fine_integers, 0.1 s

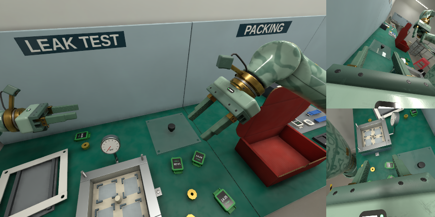R 396 -190 223, 2 72 -70, 100 -2 0, 60. L 617 143 180, 10 -99 -13, -96 -13 24, 63. Base. Camera 195 -27 475, 74 -25 -63, -32 -95 0
39610,-18981,22339,-17748,-17341,-7510,5965,61710,14328,18014,14895,-10377,10477,6279,0,0,0

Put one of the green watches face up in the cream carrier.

39617,-18990,22316,-17748,-17340,-7506,5965,62660,15382,17748,14808,-8499,11256,6279,-2,0,0
